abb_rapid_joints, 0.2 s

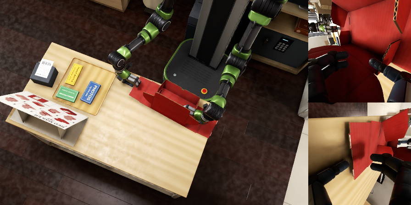R joints 14 17 77 11 -91 -106, 571 -214 798, 4 77 -64, -10 64 76, 45, tips 0 -32 130, 12 30 130, -12 30 130. L joints 5 16 88 14 -96 -92, 594 126 865, 12 -80 -59, 10 60 -79, 43, tips 0 29 129, 12 -30 130, -12 -30 130. Torso joints 613. Base. Camera 1128 228 2548, -28 -16 -95, -52 85 1
T_ROB_R: MoveAbsJ [13.9,16.9,77.3,11.2,-91.2,-105.9], vmax, fine, tool0;
T_ROB_R: g_MoveTo 45.1;
T_ROB_R: Set_thumb [0.0,-31.9,129.7];
T_ROB_R: Set_index [11.5,30.3,130.4];
T_ROB_R: Set_middle [-11.5,30.3,130.4];
T_ROB_L: MoveAbsJ [5.0,16.3,87.7,13.9,-95.9,-91.6], vmax, fine, tool0;
T_ROB_L: g_MoveTo 42.5;
T_ROB_L: Set_thumb [0.0,29.2,128.7];
T_ROB_L: Set_index [11.5,-30.4,130.5];
T_ROB_L: Set_middle [-11.5,-30.4,130.5];
Set_torso [612.8];
Set_base [0.0,0.0,0.0];

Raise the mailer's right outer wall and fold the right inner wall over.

T_ROB_R: MoveAbsJ [13.9,17.2,77.1,11.2,-91.2,-105.8], vmax, fine, tool0;
T_ROB_R: g_MoveTo 45.4;
T_ROB_R: Set_thumb [0.0,-31.8,129.4];
T_ROB_R: Set_index [11.5,30.8,131.0];
T_ROB_R: Set_middle [-11.5,30.8,131.0];
T_ROB_L: MoveAbsJ [6.0,16.5,85.3,15.5,-94.6,-93.0], vmax, fine, tool0;
T_ROB_L: g_MoveTo 57.8;
T_ROB_L: Set_thumb [0.0,50.2,132.7];
T_ROB_L: Set_index [11.5,-30.9,130.3];
T_ROB_L: Set_middle [-11.5,-30.9,130.3];
Set_torso [611.9];
